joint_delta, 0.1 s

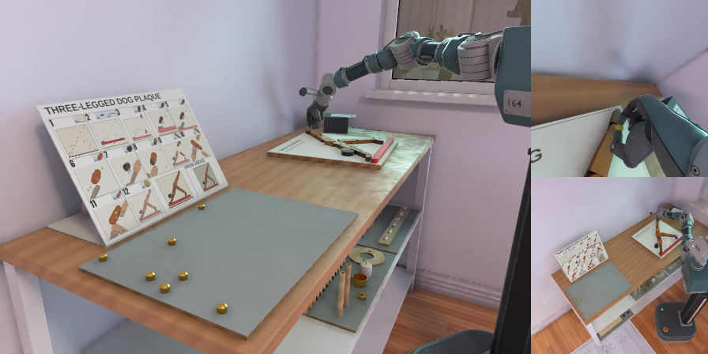R joints 70 105 -106 54 81 -41 62, 143 -867 44, 0 0 -100, -11 -99 0, 3, tips 18 33 107, 19 58 108, 6 44 64, -10 42 57, -22 41 52. Torso joints 649. Base. Camera 994 590 368, -38 -87 -31, -92 40 0

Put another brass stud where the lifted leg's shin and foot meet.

R504491486483516509490497t500502498i501495498m500500500r500500500l500500500 B500500500
